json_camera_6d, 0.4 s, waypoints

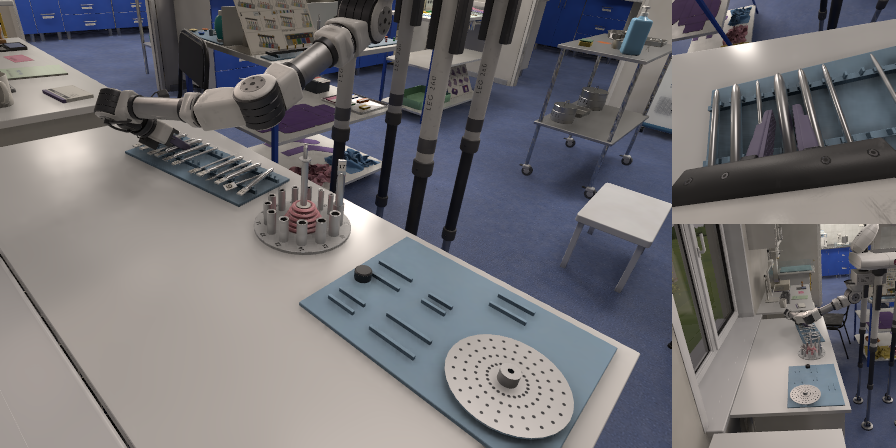R -418 -213 1219, 39 24 89, 81 36 -46, 24. Base. Camera 529, 7 -84 -53
{"arm": {"position": [-0.418, -0.213, 1.219], "rotation": [0.429, -0.901, 0.058, 0.814, 0.358, -0.458], "gripper": 0.024}, "base": [0.000, 0.000, 0.000]}

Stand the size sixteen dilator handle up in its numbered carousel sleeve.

{"arm": {"position": [-0.417, -0.215, 1.217], "rotation": [0.429, -0.901, 0.058, 0.814, 0.358, -0.458], "gripper": 0.000}, "base": [0.000, 0.000, 0.000]}
